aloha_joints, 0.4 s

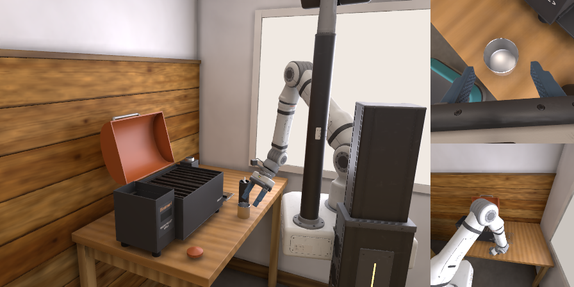R joints -34 45 124 74 38 -162, 327 342 73, -35 48 -81, 80 59 0, 78. Torso joints 503. Base. Camera -966 281 631, 96 16 -23, 17 -99 2
[-0.600, 0.786, 2.163, 1.285, 0.662, -2.829, 0.71, 0.503, 0.000, 0.000, 0.000]

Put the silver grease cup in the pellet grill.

[-0.664, 0.878, 2.138, 1.437, 0.637, -2.937, 0.71, 0.503, 0.000, 0.000, 0.001]
